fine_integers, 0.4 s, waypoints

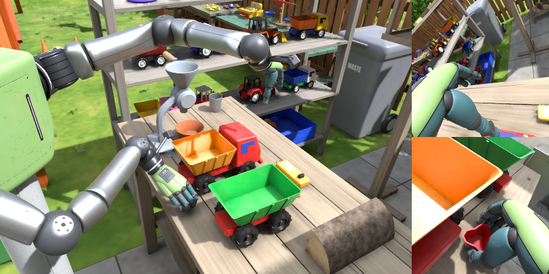R 446 236 21, 20 24 -95, 93 -36 10, 47, tips 15 16 124, 21 79 126, 4 77 125, -12 79 122, -28 79 109. L 628 513 298, 3 17 -99, -17 -97 -17, 93, tips 15 8 124, 21 -101 126, 4 -100 126, -13 -101 121, -28 -100 104. Camera 778 -416 731, -31 77 -55, 93 38 0
44558,23599,2114,-24782,-17188,-4656,4668,1515,1620,12405,2100,7908,12553,435,7668,12540,-1246,7941,12191,-2760,7861,10921,62803,51276,29837,-29612,2560,-266,9314,1486,755,12440,2107,-10080,12585,387,-10040,12574,-1294,-10088,12127,-2777,-10041,10446

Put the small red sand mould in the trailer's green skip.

44554,23608,2125,-24780,-17190,-4658,3968,1521,1606,12412,2098,6987,12556,334,7426,12558,-1245,7021,12194,-2764,6991,10922,62812,51271,29837,-29611,2560,-266,9321,1489,765,12462,2100,-10076,12591,392,-10059,12573,-1289,-10107,12124,-2779,-10020,10453
